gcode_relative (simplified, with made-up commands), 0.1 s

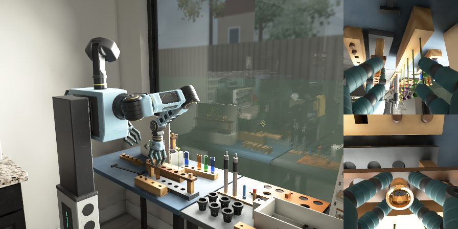R 356 -56 124, -1 4 -100, 0 100 4, 17, tips 19 -17 131, 19 17 131, -19 16 131, -19 -17 131. L 383 180 200, 16 -65 -74, 97 24 0, 39, tips 19 28 131, 19 -28 131, -19 -27 131, -19 27 131. Base. Camera -636 -1184 673, 69 70 -18, 71 -71 -2

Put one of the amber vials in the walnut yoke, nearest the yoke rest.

T1 G91 G1 X0.1 Y-0.1 Z13.0 A0.0 B0.0 C0.0 S23.1
